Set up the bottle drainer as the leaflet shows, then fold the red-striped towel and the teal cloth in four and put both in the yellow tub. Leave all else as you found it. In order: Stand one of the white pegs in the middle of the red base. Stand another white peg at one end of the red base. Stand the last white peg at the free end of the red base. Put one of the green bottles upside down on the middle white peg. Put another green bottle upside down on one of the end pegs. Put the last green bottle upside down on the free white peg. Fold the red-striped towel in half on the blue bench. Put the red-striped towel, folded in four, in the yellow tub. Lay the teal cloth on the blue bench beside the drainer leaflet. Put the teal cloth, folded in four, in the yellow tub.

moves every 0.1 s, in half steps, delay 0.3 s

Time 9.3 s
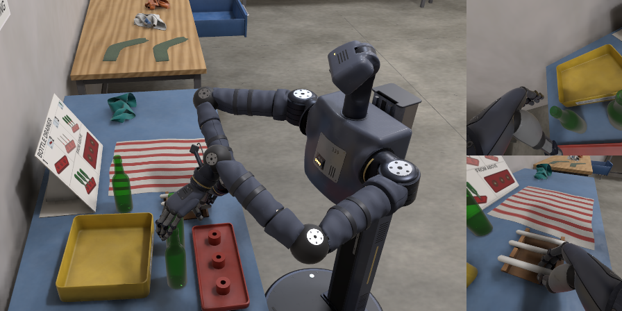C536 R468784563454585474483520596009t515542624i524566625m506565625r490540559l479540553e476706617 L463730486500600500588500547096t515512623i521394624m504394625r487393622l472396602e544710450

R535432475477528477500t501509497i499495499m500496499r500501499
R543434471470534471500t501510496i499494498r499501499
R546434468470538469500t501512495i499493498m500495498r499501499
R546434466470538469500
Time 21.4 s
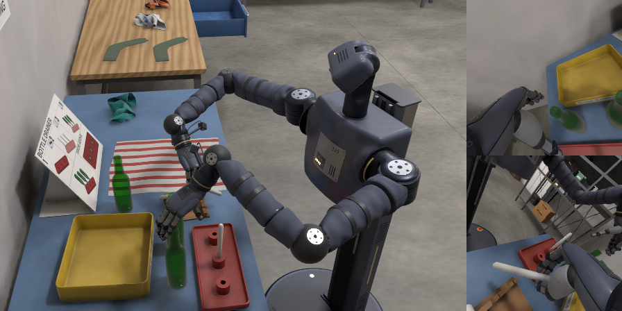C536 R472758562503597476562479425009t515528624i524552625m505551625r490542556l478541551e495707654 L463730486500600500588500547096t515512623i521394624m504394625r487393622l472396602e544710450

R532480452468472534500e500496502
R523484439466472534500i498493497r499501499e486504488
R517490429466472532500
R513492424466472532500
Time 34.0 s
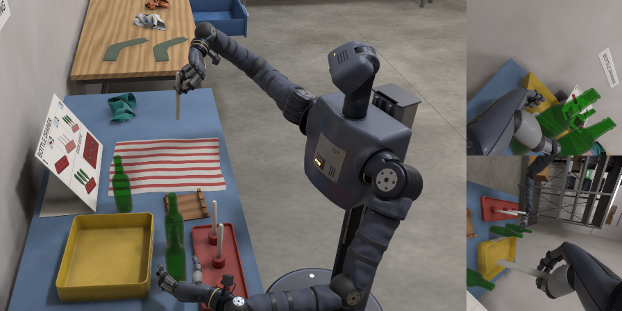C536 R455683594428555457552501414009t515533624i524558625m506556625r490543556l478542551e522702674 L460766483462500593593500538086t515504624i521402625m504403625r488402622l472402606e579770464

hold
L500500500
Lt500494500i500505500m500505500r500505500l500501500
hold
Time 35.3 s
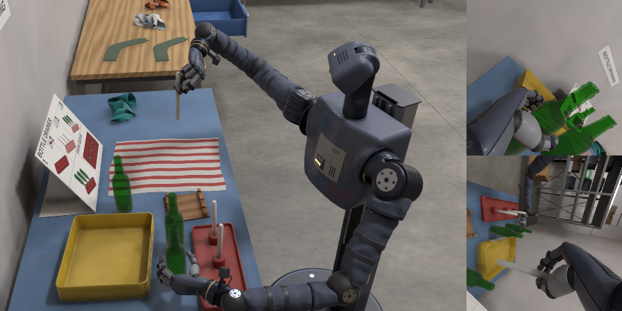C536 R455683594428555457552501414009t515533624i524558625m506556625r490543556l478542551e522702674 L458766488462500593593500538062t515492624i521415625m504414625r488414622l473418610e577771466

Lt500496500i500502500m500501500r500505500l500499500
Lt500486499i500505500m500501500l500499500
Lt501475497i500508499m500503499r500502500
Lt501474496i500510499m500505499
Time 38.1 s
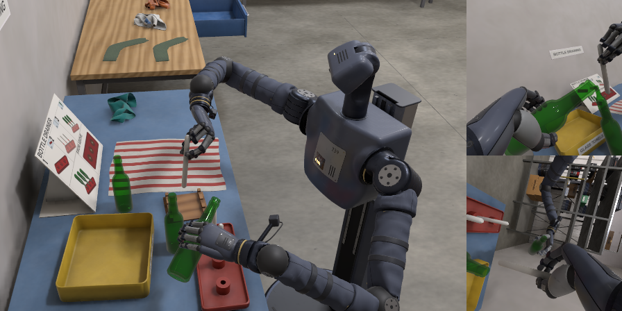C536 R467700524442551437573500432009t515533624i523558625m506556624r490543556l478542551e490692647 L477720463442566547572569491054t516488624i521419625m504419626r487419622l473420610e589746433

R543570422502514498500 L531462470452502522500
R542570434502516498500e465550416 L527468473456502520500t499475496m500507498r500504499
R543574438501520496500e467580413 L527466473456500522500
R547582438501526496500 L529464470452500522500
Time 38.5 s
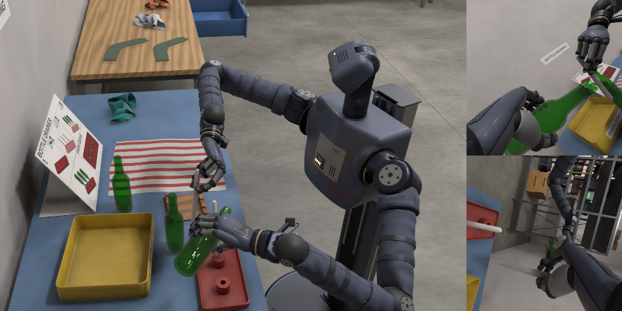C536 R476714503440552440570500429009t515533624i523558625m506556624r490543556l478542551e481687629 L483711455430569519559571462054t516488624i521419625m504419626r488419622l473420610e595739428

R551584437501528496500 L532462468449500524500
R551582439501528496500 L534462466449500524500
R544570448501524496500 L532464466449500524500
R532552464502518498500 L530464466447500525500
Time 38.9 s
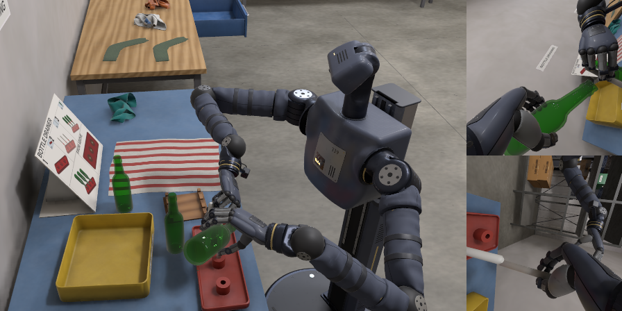C536 R486732489433556451558499419009t515533624i523558625m506556624r490543556l478542551e474701608 L489703447420560496548561437054t516488625i521420625m504419625r487420621l473420610e601735425

R518532480502510500500t500511497m500494498 L530464466446500523500
R505512493500504500500t500510497i499495499m500495498 L530464466446500523500
Rt500509498i499496499 L530464466449500524500t498475496r501503500
L528466464449500524500
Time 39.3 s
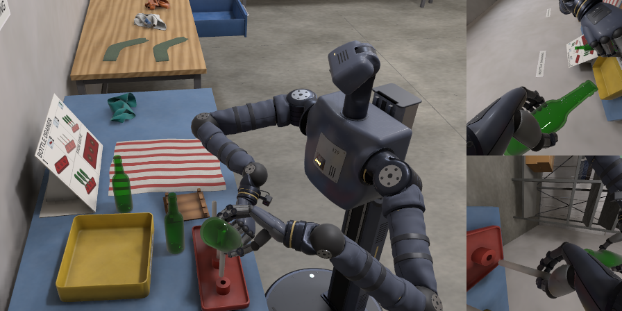C536 R494746479428558463545499411009t515533624i523558625m506556624r490543556l478542551e476716588 L496695438410538476539539417054t516488625i521420625m504419625r487420621l473420610e608733423

R500500500t500510497 L524472469454500520500
R500500500 L519478473465500514500
L510486485479500511500
L503494496
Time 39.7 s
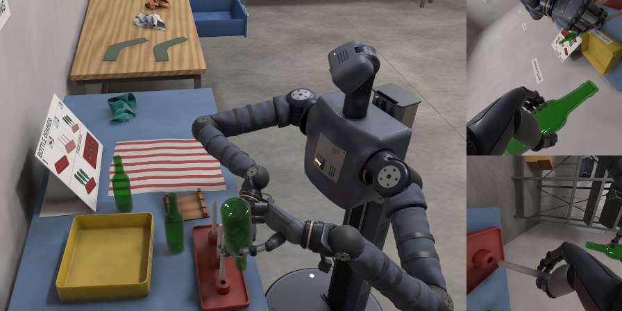C536 R494746479427558464544499410009t515532624i523558626m506556625r490543556l478542551e476717586 L502686430406510467534511407054t516488624i521420625m504419625r488419622l473420610e614732423

L500498500498500500500
hold
hold
R500508502501500496500
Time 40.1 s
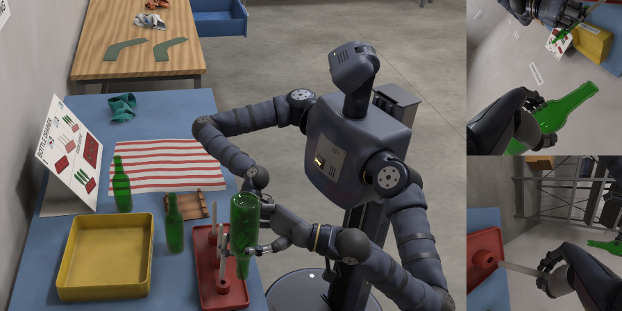C536 R494747479427558464544499410009t514533624i523558626m506556625r490543556l478542551e476717586 L504683427406500466534500406054t516488624i521419625m504419625r488419622l473420610e615733423

R498518502503500492500
R498524502503502492500
R498526502503500496500
R500526500502500498500
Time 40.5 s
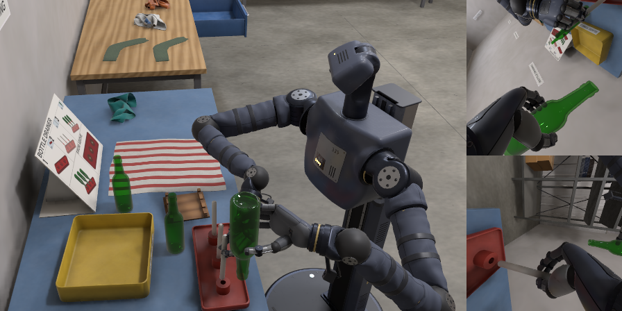C536 R494748479429560464544499410009t514533624i523558626m506556625r490543556l478542551e476718586 L504683427406500466534500406054t516488624i521419625m504419625r488419622l473420610e615733423

R500524500
R502524502
R500524502
R500524500
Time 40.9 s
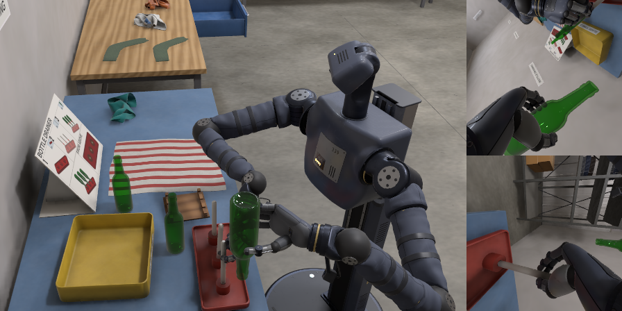C536 R494754479431563466544499410009t514533624i523558626m506556625r490543556l478542551e477720587 L504683427406500466534500406054t516488624i521419625m504419625r488419622l473420610e615733423

R500522500e502508502
R502514502
hold
hold
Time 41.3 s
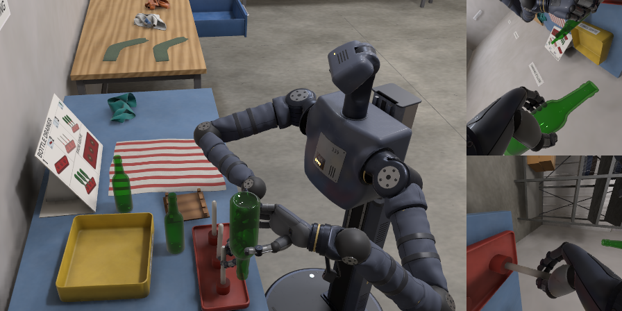C536 R494759479431563466544499410009t514533624i523558626m506556625r490543556l478542551e478724587 L504683427406500466534500406054t516488624i521419625m504419625r488419622l473420610e615733423

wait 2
Rt500507498i500497499m500496498
Rt500502499i500499499m500499499
Rt500499500i500501500m500501500
Rt500498500i500502500m500502500
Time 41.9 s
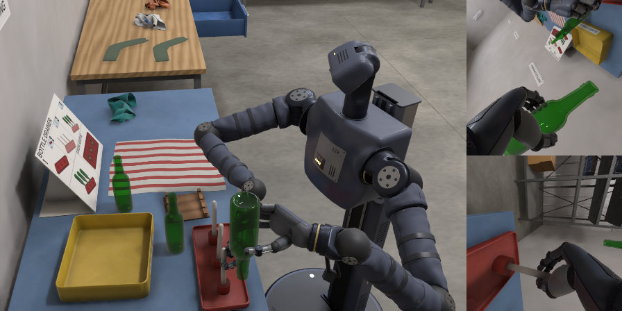C536 R494760479431563466544499410009t514533624i523558626m506556625r490543556l478542551e478725587 L504683427406500466534500406054t516488624i521419625m504419625r488419622l473420610e615732423

Rt500497500i500504500m500503500
Rt500496500i500505500m500504500
R500500500t500491500i500512500m500512500r500498504l501498504
Rt501493500i500510500m500511501l500499503
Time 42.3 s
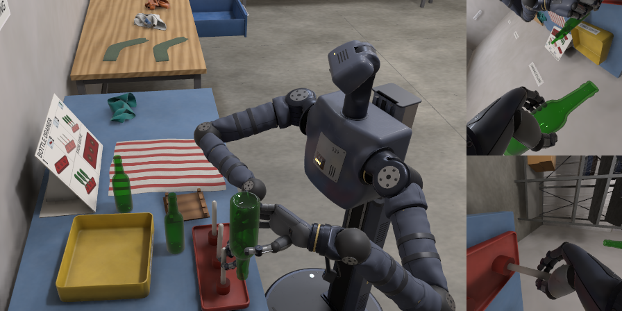C536 R494760479431563466544499410013t514530624i523559626m506558625r490543556l478542551e478724587 L504683427406500466534500406054t516488624i521419625m504419625r488419622l473420610e615732423

Rr500498507l501498506
Ri500502500m500503500r500500504
R502498502r500500504l500500503
R515486508l500500502
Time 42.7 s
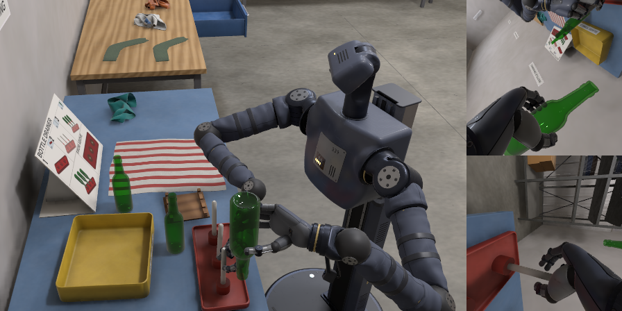C536 R494760479431563466544499410032t515523624i523571625m506569625r490541559l478540554e478724587 L504683427406500466534500406054t516488624i521419625m504419625r488419622l473420610e615732423

R528472515r500500502
R537460522500500498500 L502498502
R540450529497500492500r500500501l501500501
R522434544495504478500r500499501
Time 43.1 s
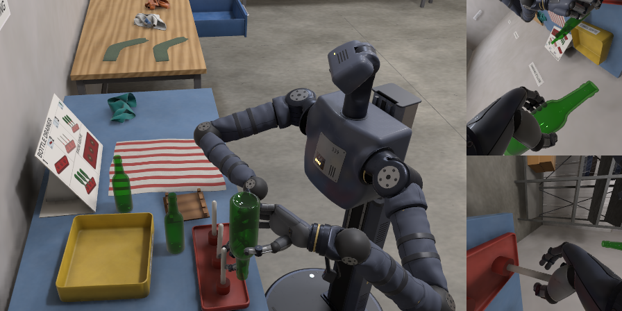C536 R496758480431563466544499410034t515522624i523572626m506571625r490541564l478539558e478724587 L504683427406500466534500406054t516488624i521419625m504419625r488419622l473420610e615732423

R499418559491506463500
R487410570490508451500r500499501e488452598
R481404575487510443500e497448609
R479400575487510441500e508458614
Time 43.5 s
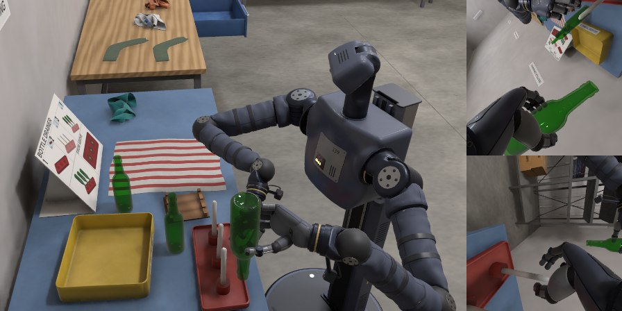C536 R502746488438570465542491410034t515522624i523572626m506571625r490541565l479539559e476720590 L504683427406500466534500406054t516488624i521419625m504419625r488419622l473420610e616732423

R479400575487508441500e518466617 L502498500500498500500
R479400577487508441500e528468611
R477402577487510441500
R477410573485510441500
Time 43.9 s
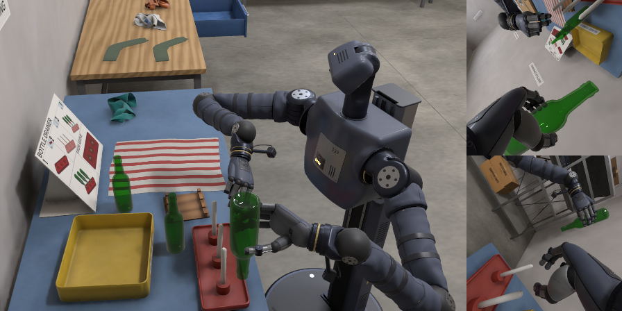C536 R499726504468586461527469409034t515522624i523572626m506571625r490540566l479539559e475710613 L504683427406500466534500406054t516488624i521419625m504419625r488419622l473420610e616733423

R475420572485512441500
R470436568483514444500
R468452564481516444500
R463472559481520444500 Lt498475496m501507499r499503500
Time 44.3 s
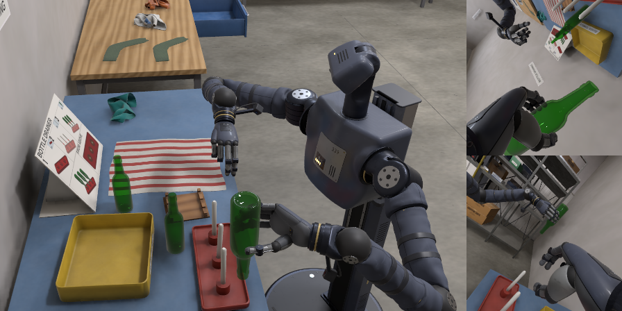C536 R496706520504588453503452412034t515522624i523572626m506571625r490540566l479539559e482705635 L504683427406500466534500406054t516488624i521419625m504419625r488419622l473420610e616732423

R462492553481524448500
R459514545482526450500
R458534537482530452500
R455558528484534454500
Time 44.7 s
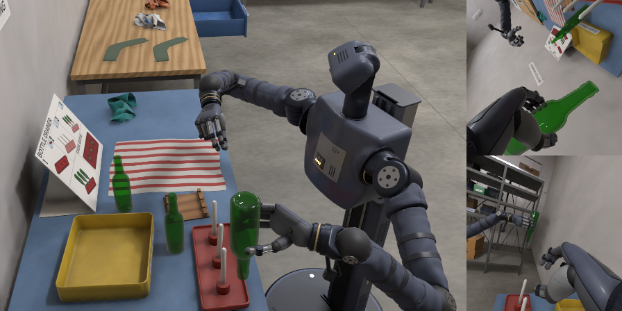C536 R490696533531573439469447421034t515522624i523572626m506571625r490540566l479539559e493707652 L504683427406500466534500406054t515488624i521419625m504419625r488419622l473420610e616732423

R454576522485534458500
R457582513488534465500
R463582507490530471500
R468578502491528477500
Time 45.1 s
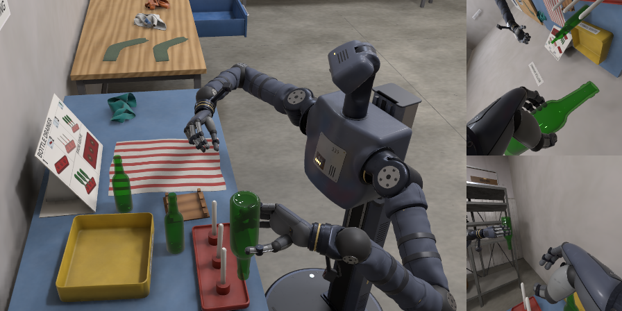C536 R480705540537551422434455439034t515522624i523572626m506571625r490540566l479539559e506706664 L504683428406500466534500406054t515488624i521420625m505419625r487419622l473420610e616732423

R470574502494526481500
R474566503494522483500
R476564503494520485500e501548494
R472576499492526481500e499558488
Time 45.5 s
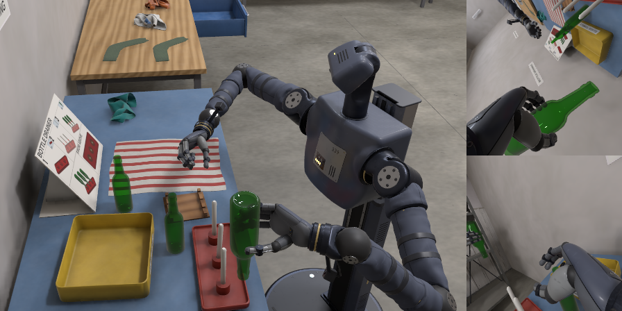C536 R472722541527538411414468460034t515522624i523572626m506571625r490540566l479539559e509707667 L504683427406500466534500406054t515488624i521420625m505419625r487419622l473420610e616732423

R464598498491532475500e498570482
R459606497491534473500e499578476
R460608499491536473500e503580471
R468588498491530479500
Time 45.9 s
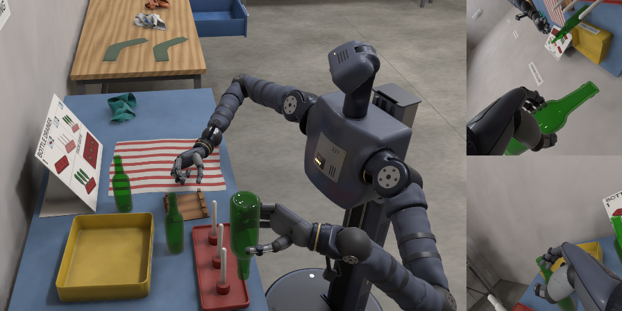C536 R465738540515529405405479479034t515522624i523572626m506571625r490540566l479539559e509717665 L504683427406500466534500406054t515488624i521420625m505419625r487419622l473420610e616732423

R478564499494522485500
R488536499497512490500
hold
hold
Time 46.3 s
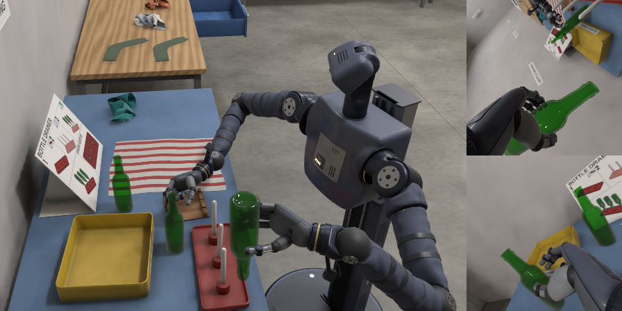C536 R456759540497521402400497502034t515522624i523572626m506571625r490540566l479539559e510734659 L504683427406500466534500406054t515488624i521420625m505419625r487419622l473420610e616732423

R500500500 Lt500475496i499512499r501504499
R500500500
hold
R500498500500502500500t500496501i500506501m500503501r500500501
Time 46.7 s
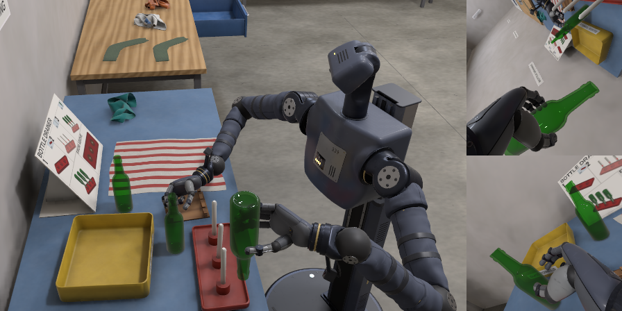C536 R455762540494521402400500506034t515522624i523572626m506571625r490540566l479539559e510737657 L504683427406500466534500406054t515488624i521420625m505419625r487419622l473420610e616732423

Rt500485502i499515502m500512502r500497513l501497506
Rt500475501i498526501m499524502r498514542l500502528
Rt500474498i498525498m498530499r496543554l496527547
Rt500480497i498517497m498523498r498568538l492556539
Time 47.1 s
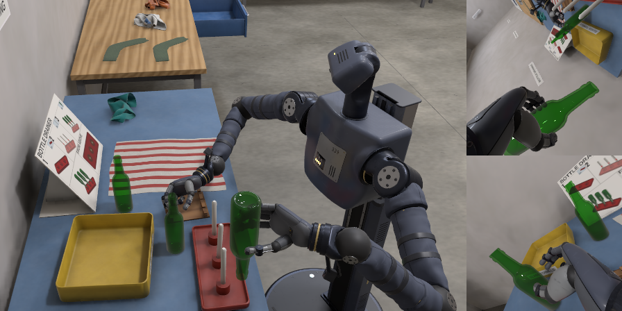C536 R455762540493521402400500507039t515519625i523575626m506573625r490540567l479539559e510737657 L504683427406500466534500406054t515488624i521419626m505419625r488419621l473420610e616732423

Ri499508497r500549515l493558515
Rr501527499l496540495
Rr500509498l500515495
Ri500501500l501505498
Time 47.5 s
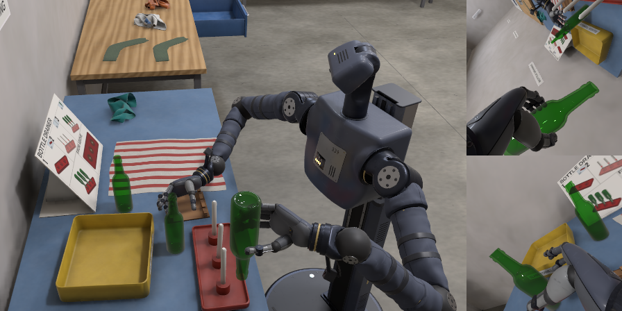C536 R455762540493521402400500507096t515490624i521602625m504604626r487591624l474577610e510737657 L504683427406500466534500406054t515488624i521419626m505419625r488419621l473420610e616732423

R501502494t500508501i500492501m500495500r500497499l500499500
R499504478l500498501
R498506464t500507501i500493501m500495500r500495500
R497510458m500499500r500496500
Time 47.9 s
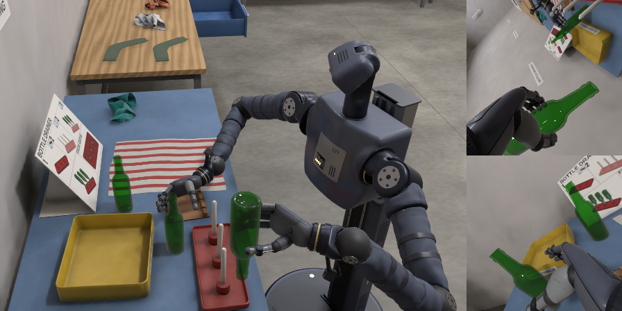C536 R455762539493521402400500507096t515488623i521606624m504606625r487606622l472602604e510737657 L504683427406500466534500406054t515488624i521419626m505419625r488419621l473420610e616732423

R497510458m500496500l500497501
R497508460l500498501
R500506464l500498501
R498506466l500500501
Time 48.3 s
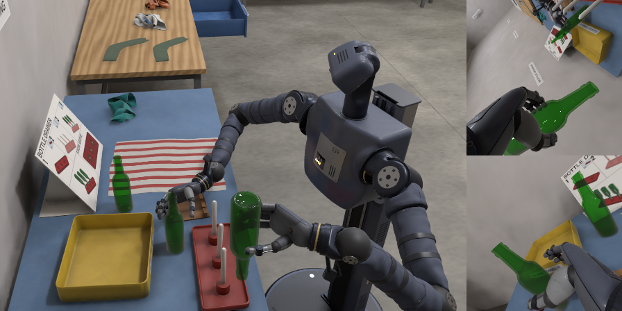C536 R454764531493520402400500507088t515496624i521597625m504601625r488599621l472600605e507742652 L504683427406500466534500406054t515488624i521419626m505419625r488419621l473420610e616732423

R499506474
R499502488
hold
hold
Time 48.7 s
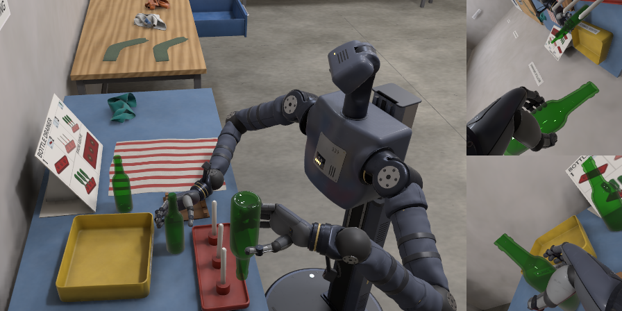C536 R454765523493520402400500507086t515496624i521597626m504597625r488598621l472598606e504747645 L504683427406500466534500406054t515488624i521419626m505419625r488419621l473420610e616732423

Rt500505500i500496500m500495500r500494500l500495502
hold
Rt500505500i500496500m500495500r500494500l500495502
Rt500505500i500496500m500495500r500494500l500495501
Rt500505500i500496500m500495500r500494500l500496500 Lt501475496r500503500
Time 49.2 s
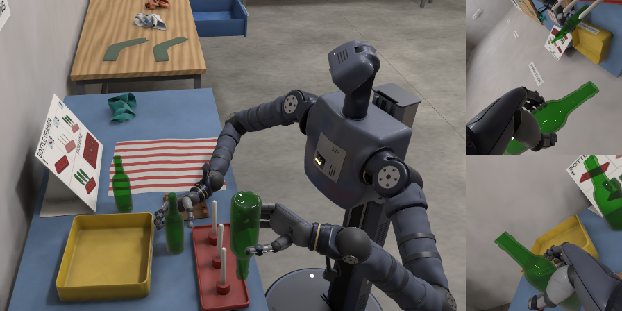C536 R454765523493521402400500507084t515497624i521596626m504596625r488597621l473595607e504747643 L504683427406500466534500406054t515488624i521419626m505419625r488419621l473420610e616732423

Rt500505500i500496500m500495500r500495500l500496500
Rt500505500i500496500m500495500r500495500l500496500
Rt500504500i500496500m500495500r500495500l500495500
Rt500504500i500496500m500495500r500495500
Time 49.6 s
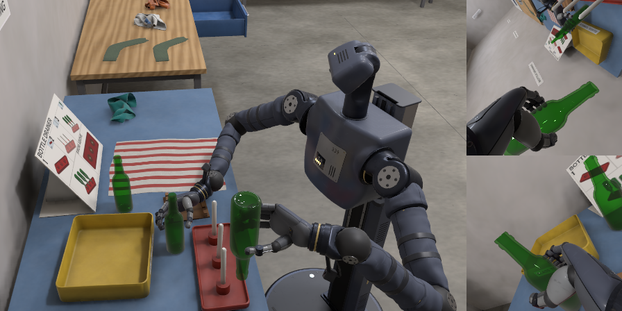C536 R454765523493521402400500507070t515504624i521590626m504589625r488588621l473586610e504747643 L504683427406500466534500406054t516488624i521419626m505419625r488419621l473420610e616732423

Rt500504500i500496500m500495500r500495500l500496500
Rt500504500i500496500m500495500r499500500l500496500
Rt500499500i500496500m500501500r500501500l500496500
Ri500495500m500501500l500496500
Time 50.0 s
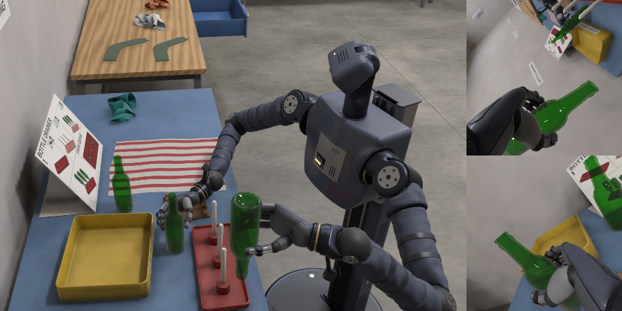C536 R454765523493521402400500507060t515509624i521585626m504583625r488583621l473581609e504747643 L504683427406500466534500406054t516488625i521419626m505419625r488419621l473420610e616732423

Ri500495500l500501500
Rt500505500i500499500m500498500
Rt501516499i500496499m500496499r500498500 Lt499476495i499513498
Rt501524497i500491499m500494499r500497500l500499500
Rt501524497i500488499m500494499l500499500
Rt501523496i500486498m500491499r500496500
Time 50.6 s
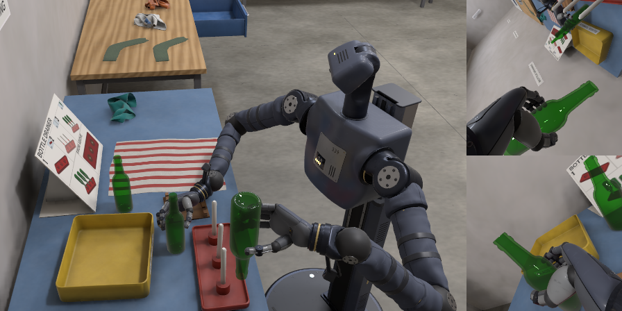C536 R453765523493521402400500507057t515508624i521580626m504582625r488583621l473578609e504747643 L504683427406500466534500406054t516488625i521419626m505419625r488419621l473420610e616732423

Rt500523496m500490499
hold
Rm500491499l500498500
hold
R500490500
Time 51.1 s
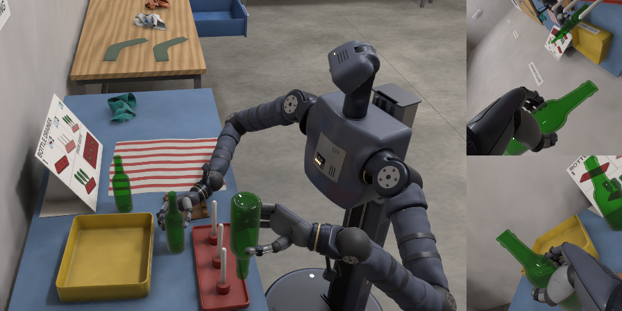C536 R454765523493521402400500507050t516514624i521578625m504580625r488581622l472578609e504747643 L504683427406500466534500406054t516488624i520419625m505419625r488419621l473420610e616732423

R500472500 Lt498476496m500508498
R500448500t500523495i499488498m501491498r500496499l501497500
R502428500t500513497i500491499m500494499r500497500l502494500
R498422500503498508500t501507499i500494500m500495500l500499500
R492426499505498524500t501502500m500496500l500499500
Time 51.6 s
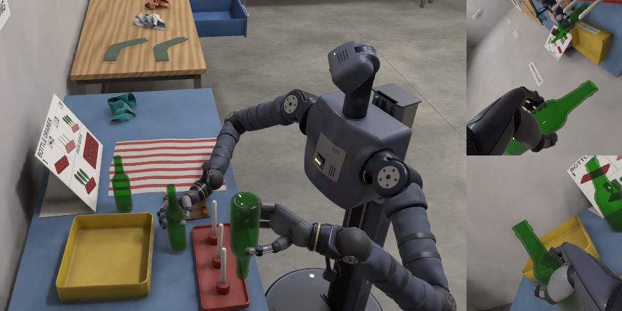C536 R453763523493521402400500507031t516526623i521571624m504573625r488579622l472579609e502746644 L504683427406500466534500406054t516488624i520419625m505419625r488419621l473420610e616732423

R487442496507498539500t501504500i500496500m500495500r500498500
R487464496507496541500t500506499i500494499m500495500r500497500l500499500
Rt500508498i500494499m500495500
R498496500501500506500i500495499m500496499r500498500l500499500
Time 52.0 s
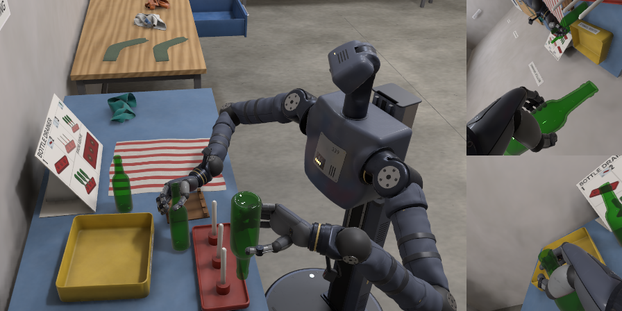C536 R453747522492522403401491506010t516539620i521561623m504567624r488576621l473575609e498737645 L504683427406500466534500406054t516488624i520419625m504419625r488419621l473420610e616732423

Rt500500501i500499500m500498500r500498500
Rt499499501m500499500
Rt499495502i500502501m500501501
R504500498502500502500t499497501i500501501m500499501r500499500
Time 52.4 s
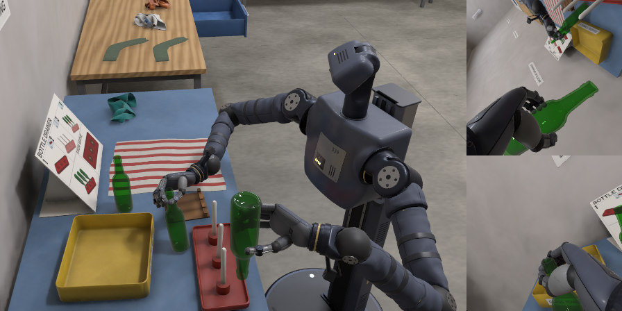C536 R451742522490523403404473504000t517544619i521556623m504561624r488573621l473574609e497738644 L504683427406500466534500406054t516488624i520419625m504419625r488419621l473420610e616732423

R509502491505500505500i500500501
R512502486507500507500
R514502486509500507500t500501501i500498500r500499500
R512502486509500507500t500501500m500499499
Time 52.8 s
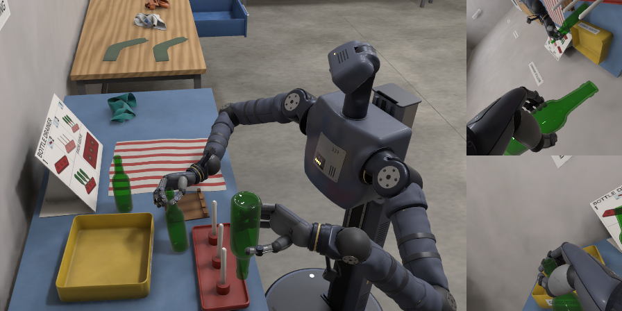C536 R451742521489524403404472504004t516540621i521558624m504560624r488571621l473574609e497738644 L504683427406500466534500406054t516488624i520419625m504419625r488419621l473420610e616732423

R512500486507500507500t500502500
R513500488507500507500t500503499i500498500m500498500r500499500
R513502488507500507500
R509502491505500505500
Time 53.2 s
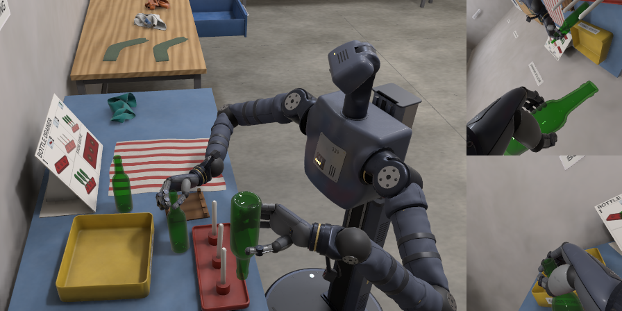C536 R454743518488529405406467502003t516540622i521556624m504559624r488570621l473574609e496738642 L504683427406500466534500406054t516488624i520419625m504419625r488419621l473420610e616732423

R505500495t500504499i500498499r500499500
Rt500507497i500497498m500499499
Rt500508497i500496498m500498499r500498500
Rt500509497i500495499l500499500
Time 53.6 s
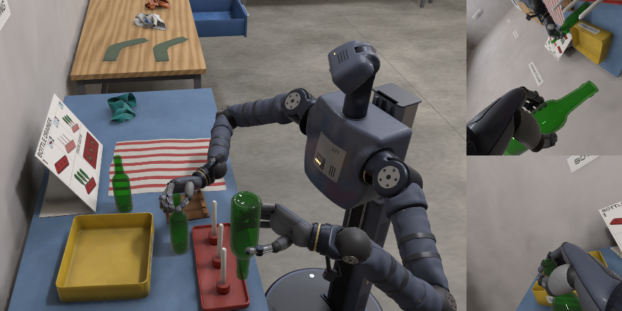C536 R456743516486533407407462500001t516540622i521555624m504557624r488569621l473574609e495738640 L504683427406500466534500406054t516488624i520419625m504419625r488419621l473420610e616732423

Rt500503499i500498500m500499500r500499500 Lt498476496i501513499m500507499
Rt500498501i499500500m500502501r500501500l500501500
Rt500497501i500502500m500503501r500503500l500502500
Rt500496501i500503500m500505501r500505500l500504500
